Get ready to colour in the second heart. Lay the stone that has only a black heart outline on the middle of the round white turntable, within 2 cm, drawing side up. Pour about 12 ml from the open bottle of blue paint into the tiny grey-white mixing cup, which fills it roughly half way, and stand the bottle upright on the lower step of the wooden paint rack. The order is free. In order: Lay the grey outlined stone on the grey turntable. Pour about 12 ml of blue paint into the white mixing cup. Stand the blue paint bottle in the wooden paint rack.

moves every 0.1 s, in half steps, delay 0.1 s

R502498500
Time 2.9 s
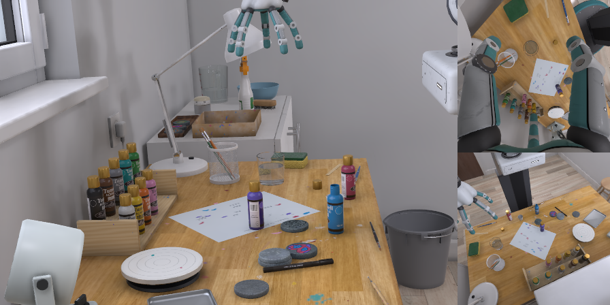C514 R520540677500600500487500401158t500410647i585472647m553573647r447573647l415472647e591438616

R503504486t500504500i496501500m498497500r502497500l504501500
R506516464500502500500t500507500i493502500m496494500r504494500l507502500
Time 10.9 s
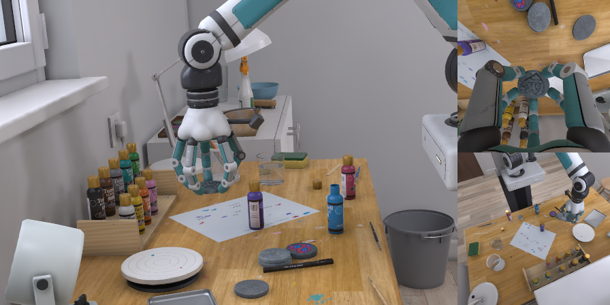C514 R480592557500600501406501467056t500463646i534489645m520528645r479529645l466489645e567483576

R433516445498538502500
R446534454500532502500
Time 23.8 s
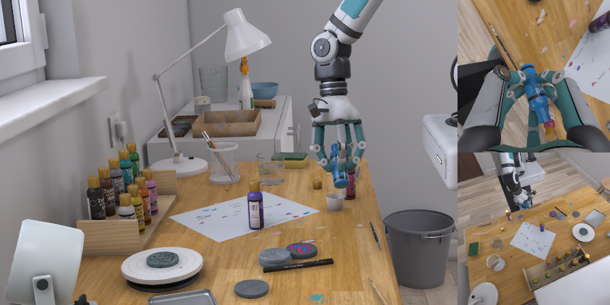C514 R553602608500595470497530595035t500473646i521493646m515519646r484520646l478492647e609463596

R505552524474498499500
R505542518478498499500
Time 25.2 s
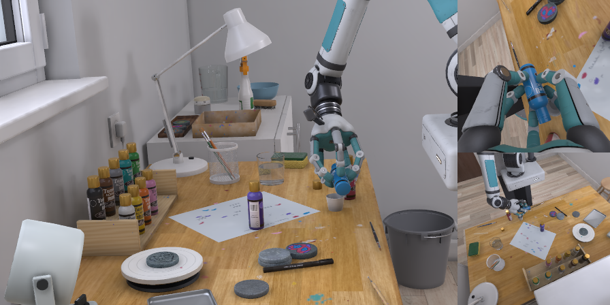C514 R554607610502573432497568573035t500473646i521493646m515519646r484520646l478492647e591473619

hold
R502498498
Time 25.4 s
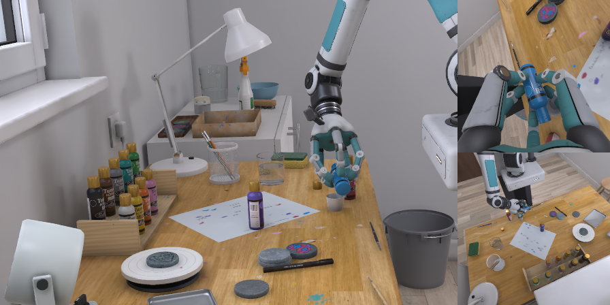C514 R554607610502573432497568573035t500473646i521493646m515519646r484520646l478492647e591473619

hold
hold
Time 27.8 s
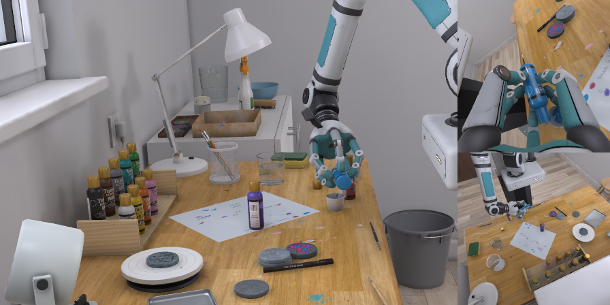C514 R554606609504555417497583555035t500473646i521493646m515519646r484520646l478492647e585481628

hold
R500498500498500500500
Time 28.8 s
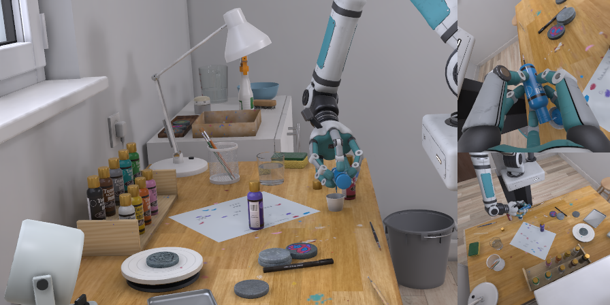C514 R554606609504553415497585553035t500473646i521493646m515519646r484520646l478492647e584482629

hold
hold
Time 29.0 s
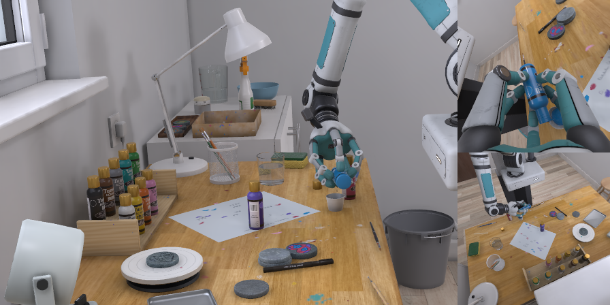C514 R554606609504553415497585553035t500473646i521493646m515519646r484520646l478492647e584482629

hold
hold
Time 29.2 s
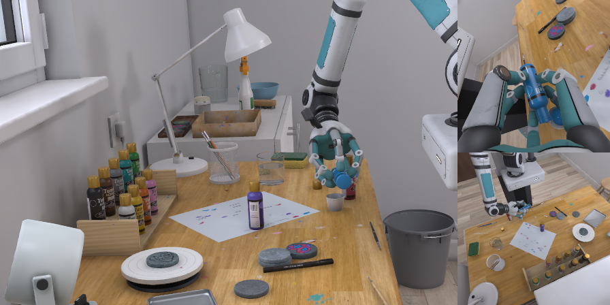C514 R554606609504553415497585553035t500473646i521493646m515519646r484520646l478492647e584482629

hold
hold
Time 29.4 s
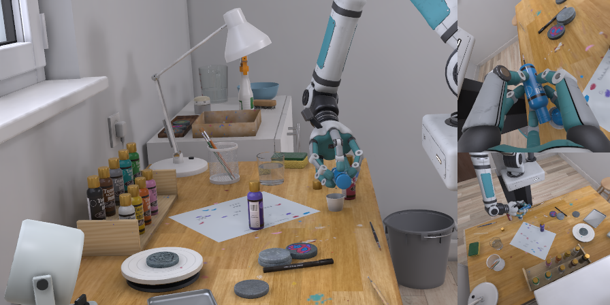C514 R554606609504553415497585553035t500473646i521493646m515519646r484520646l478492647e584482629

hold
hold
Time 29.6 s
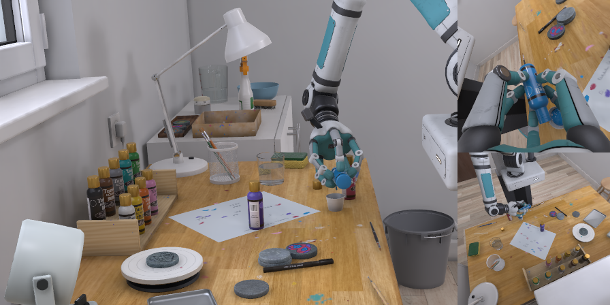C514 R554606609504553415497585553035t500473646i521493646m515519646r484520646l478492647e584482629

hold
R502502498512500499500
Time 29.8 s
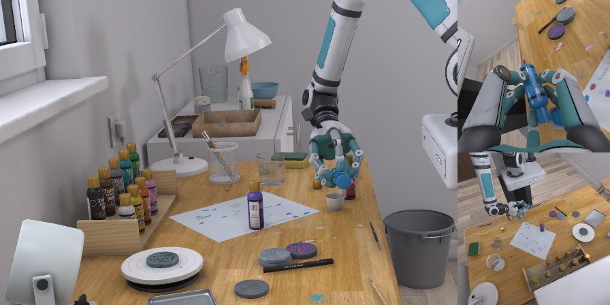C514 R554606609504553415497585553035t500473646i521493646m515519646r484520646l478492647e584482629

R502506496524500501500
R502506496528500503500
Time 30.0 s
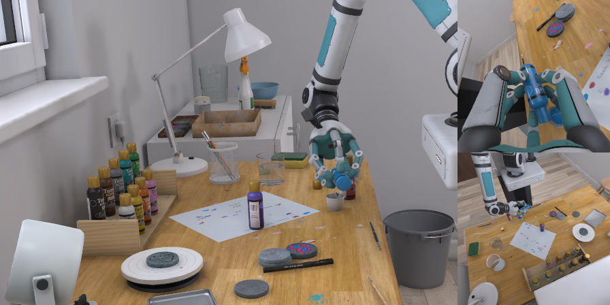C514 R554607609504560420497580560035t500473646i521493646m515519646r484520646l478492647e586479626

R502508498528500503500
R502504498518500501500
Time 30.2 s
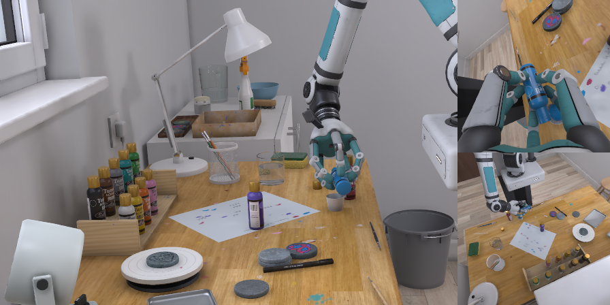C514 R554608609503569427497573569035t500473646i521493646m515519646r484520646l478492647e588476622

hold
R502498500502500500500
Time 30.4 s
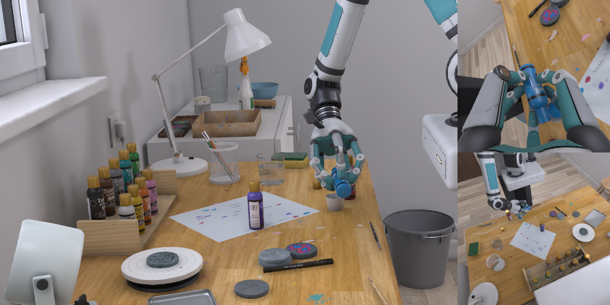C514 R554608609503571429497571571035t500473646i521493646m515519646r484520646l478492647e589475620

hold
hold
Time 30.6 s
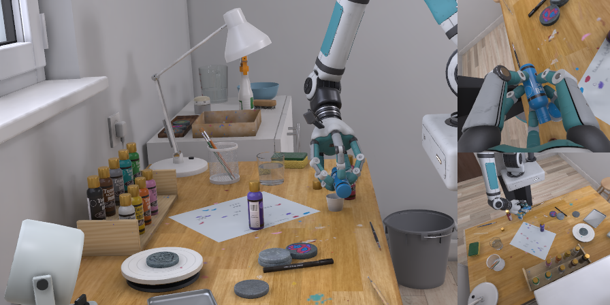C514 R554608609503571430497570571035t500473646i521493646m515519646r484520646l478492647e589475620

hold
hold
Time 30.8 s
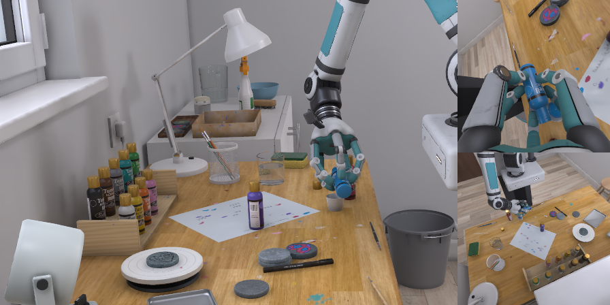C514 R554608609503571430497570571035t500473646i521493646m515519646r484520646l478492647e589475620

hold
hold
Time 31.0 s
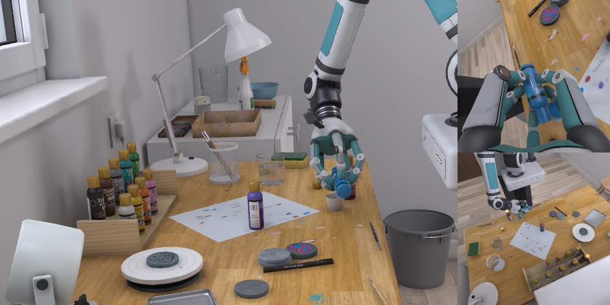C514 R554608609503571430497570571035t500473646i521493646m515519646r484520646l478492647e589475620

hold
hold
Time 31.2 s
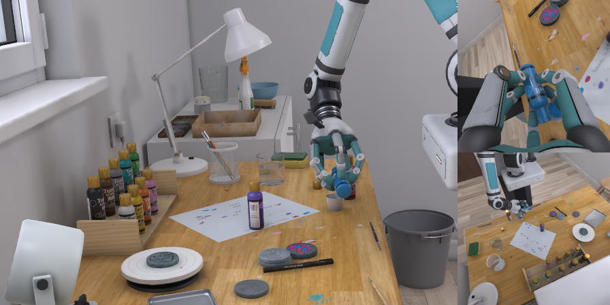C514 R554608609503571430497570571035t500473646i521493646m515519646r484520646l478492647e589475620

R502502500510500502500
R502504500522500501500
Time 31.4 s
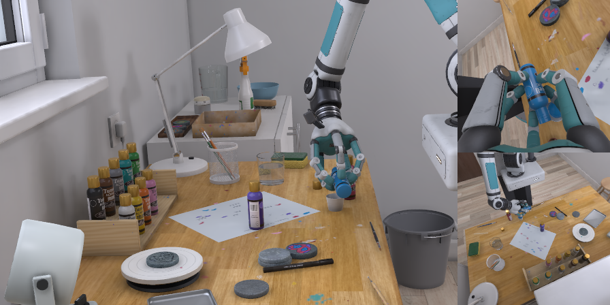C514 R554609609503573432496568573035t500473646i521493646m515519646r484520646l478492647e589474619

R502504498530500501500
R500506498530500503500
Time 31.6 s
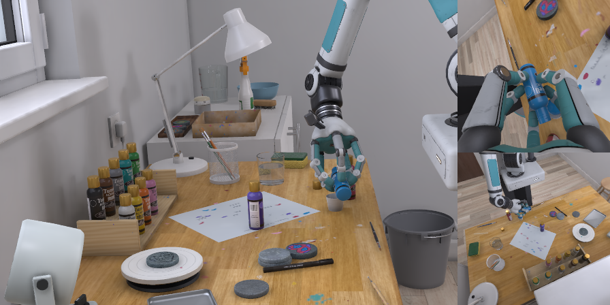C514 R554610609503580440496560580035t500473646i521493646m515519646r484520646l478492647e592471614

R502506500530500503500
R498504502528500501500
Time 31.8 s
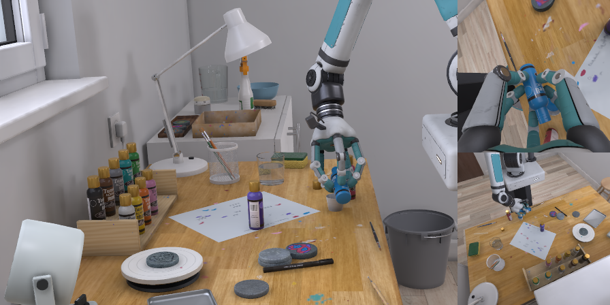C514 R554611609502586450496550586035t500473646i521493646m515519646r484520646l478492647e594469610

R482490507522492501500
R463476514518482503500
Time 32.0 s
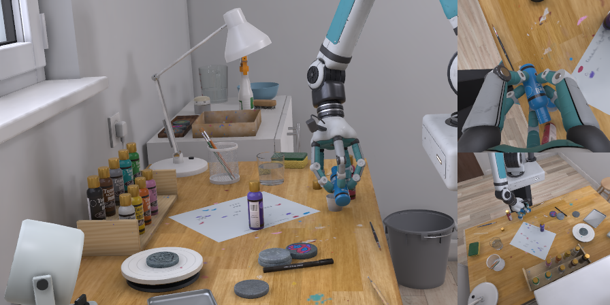C514 R552610610503591458494542590035t500473646i521493646m515519646r484520646l478492647e596468607

R439478521520474503500
R423488526524468505500
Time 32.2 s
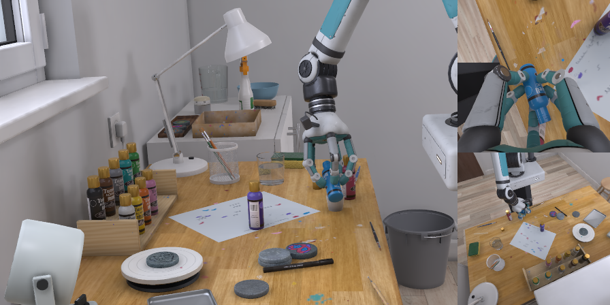C514 R546608612506594465484535592035t500473646i521493646m515519646r484520646l478492647e595468605

R415494528526464507500
R415496528526464509500
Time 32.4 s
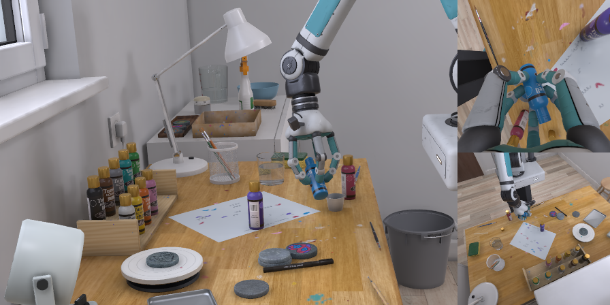C514 R536607616508597476471525592035t500473646i521493646m515519646r484520646l478492647e591469604

R415498528527464511500
R417496528525464513500
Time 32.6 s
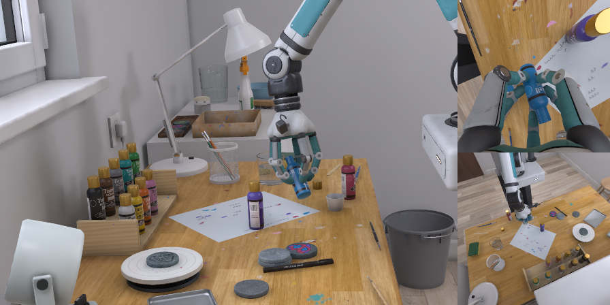C514 R527607619507599487457515589035t500473646i521493646m515519646r484520646l478492647e587471603

R417496530523464517500
R419496530523464517500
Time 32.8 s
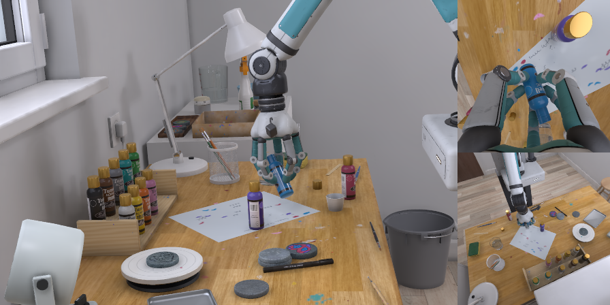C514 R517607623502600496445505583035t500473646i521493646m515519646r484520646l478492647e584472602

R419496530523464519500
R419496528521464521500
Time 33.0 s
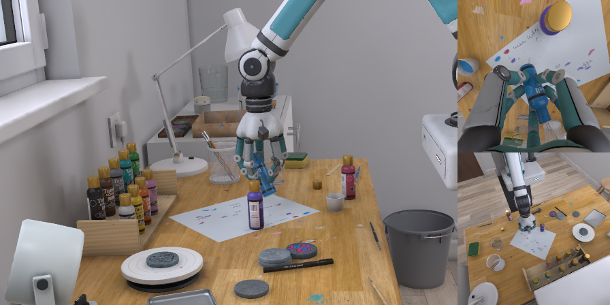C514 R508607626496600505434494575035t500473646i521493646m515519646r484520646l478492647e581474602

R421498530519464521500
R421498530519464521500
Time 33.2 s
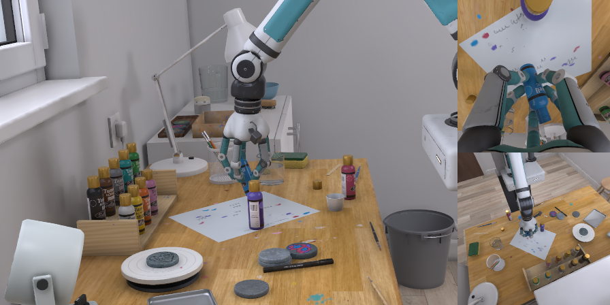C514 R498607629487599511425483564035t500473646i521493646m515519646r484520646l478492647e578475602

R421498530517466523500
R425496530513466523500
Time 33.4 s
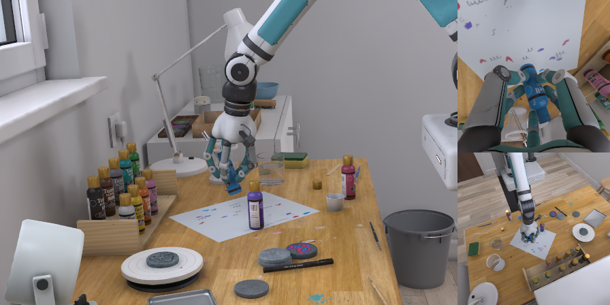C514 R489607633477596515419473552035t500473646i521493646m515519646r484520646l478492647e575477603

R433498529511468524500
R439498527509472522500
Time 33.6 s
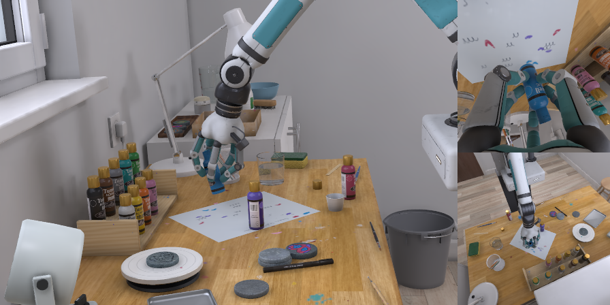C514 R481607636468593515416464540035t500473646i521493646m515519646r484520646l478492647e573479604

R447498523507476520500
R455498520507478518500
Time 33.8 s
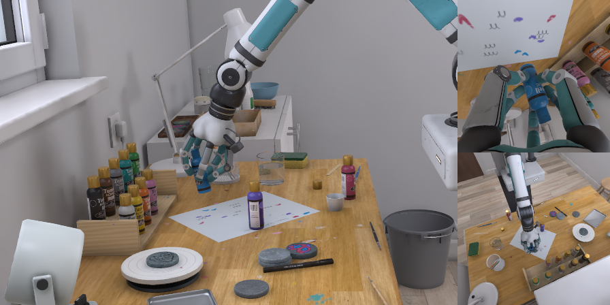C514 R474607638460590514415457531035t500473646i521493646m515519646r484520646l478492647e571481606

R461496518505482514500
R469498513503486512500
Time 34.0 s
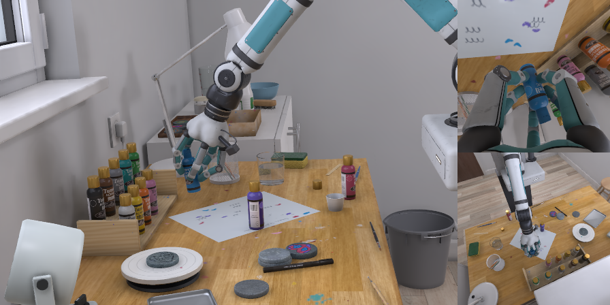C514 R469606640454588513415452524035t500473646i521493646m515519646r484520646l478492647e569483607

R474498511502488510500
R480498511502490508500
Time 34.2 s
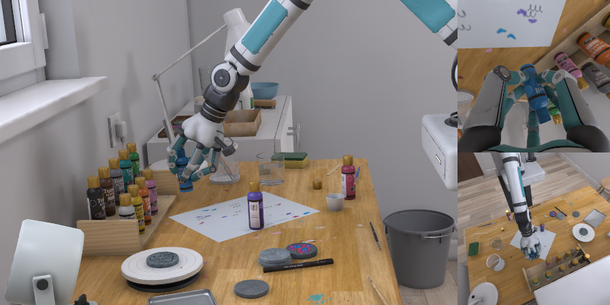C514 R466606641450586512416449519035t500473646i521493646m515519646r484520646l478492647e568484609

hold
hold
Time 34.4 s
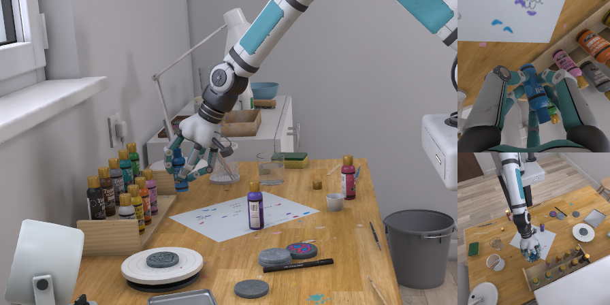C514 R464606642449585511417447517035t500473646i521493646m515519646r484520646l478492647e568484609

hold
hold
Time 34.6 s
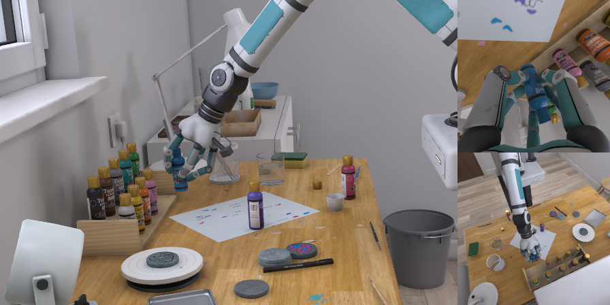C514 R464606642448585511417447517035t500473646i521493646m515519646r484520646l478492647e568484609

R500498500
hold
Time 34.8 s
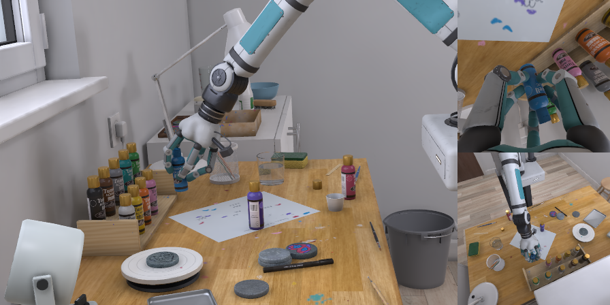C514 R464606642448585511417447517035t500473646i521493646m515519646r484520646l478492647e568484609

hold
hold
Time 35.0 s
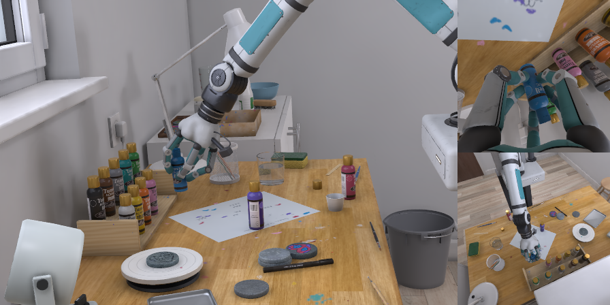C514 R464606642448585511417447517035t500473646i521493646m515519646r484520646l478492647e568485609

hold
hold
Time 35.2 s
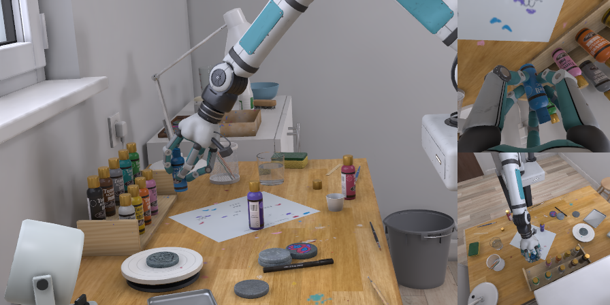C514 R464606642448585511417447517035t500473646i521493646m515519646r484520646l478492647e568485609

hold
hold
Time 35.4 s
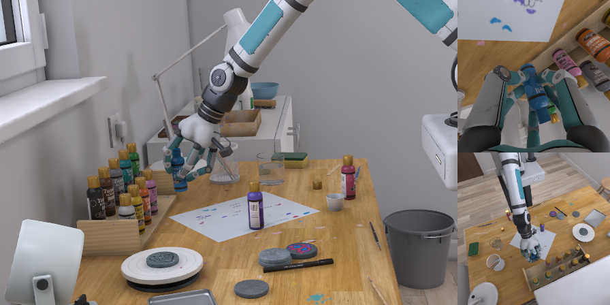C514 R464606642448585511417447517035t500473646i521493646m515519646r484520646l478492647e568485609

R484504507500502502500
R465512512500506502500
